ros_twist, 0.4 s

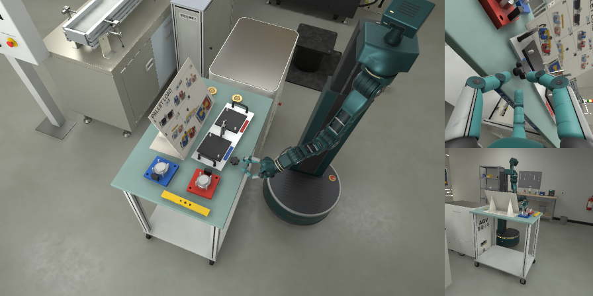R 377 -417 885, -12 -91 -39, -88 -8 46, 33, tips 0 -25 153, 21 12 152, -22 12 152. Base. Camera 1126 -386 2128, -54 -11 -83, -27 96 5

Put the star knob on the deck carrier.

twist: {linear: {x: 0.001, y: -0.002, z: 0.060}, angular: {x: 0.49, y: -0.31, z: -0.11}}
gripper: {position: 0.056}
thumb: {thumb_x: 0.000, thumb_y: -0.029, thumb_z: 0.000}
index: {index_x: 0.024, index_y: 0.014, index_z: -0.001}
middle: {middle_x: -0.022, middle_y: 0.013, middle_z: -0.001}
cmd_vel: {linear: {x: 0.000, y: 0.000}, angular: {z: 0.000}}
